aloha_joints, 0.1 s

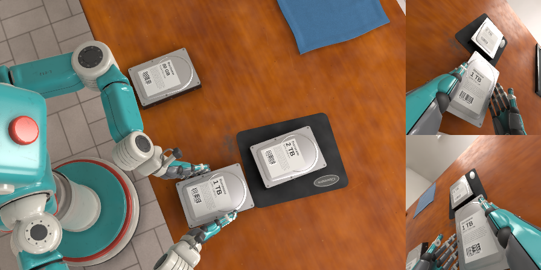R joints 76 92 -60 116 -72 33 -84, 400 -211 836, 35 92 -18, 72 -39 -58, 22, tips 37 68 49, 17 95 64, 2 106 60, -13 100 58, -27 84 52. L joints 104 0 -82 94 -128 65 2, 389 -186 841, 25 -94 -22, -56 -33 76, 22, tips 36 -69 49, 17 -97 61, 2 -105 63, -13 -100 59, -27 -84 51. Torso joints 136. Camera 353 -287 1729, 10 23 -97, 92 -39 0
[1.823, -0.004, -1.427, 1.643, -2.227, 1.139, 0.043, 0.35, 0.036, -0.069, 0.049, 0.017, -0.097, 0.061, 0.002, -0.105, 0.063, -0.013, -0.100, 0.059, -0.027, -0.084, 0.051, 1.326, 1.599, -1.050, 2.032, -1.263, 0.580, -1.471, 0.35, 0.037, 0.068, 0.049, 0.017, 0.095, 0.064, 0.002, 0.106, 0.060, -0.013, 0.100, 0.058, -0.027, 0.084, 0.052, 0.136]

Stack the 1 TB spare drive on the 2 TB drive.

[1.836, -0.008, -1.408, 1.636, -2.216, 1.129, 0.032, 0.11, 0.036, -0.069, 0.049, 0.018, -0.094, 0.065, 0.005, -0.099, 0.069, -0.012, -0.094, 0.066, -0.025, -0.080, 0.057, 1.344, 1.584, -1.027, 2.024, -1.246, 0.613, -1.458, 0.28, 0.037, 0.069, 0.050, 0.017, 0.095, 0.064, 0.002, 0.097, 0.071, -0.013, 0.092, 0.069, -0.027, 0.078, 0.059, 0.136]
